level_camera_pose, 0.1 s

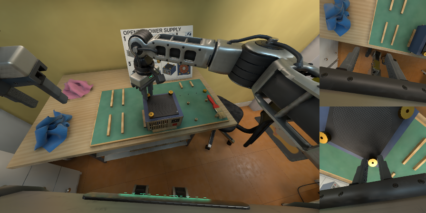R -53 337 336, 0 100 0, -59 0 -80, 24. L -281 197 178, -3 99 16, 98 0 19, 61. Base. Head 3 51. Camera 457, 0 78 63, 100 0 0
R487584334500600500441500420024 L430549295497599516598500519061 B500500500 E500500

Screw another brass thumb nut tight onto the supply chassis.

R487584334500600500441500420000
